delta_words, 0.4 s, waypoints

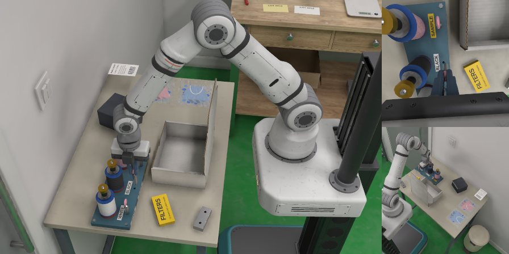R -181 1076 911, 1 100 0, 99 -1 -13, 5. Base. Camera 1182, 0 70 72, 100 0 0

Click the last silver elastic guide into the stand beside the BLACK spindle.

R left 1 down 3 near 1 tipaway 0 close 4
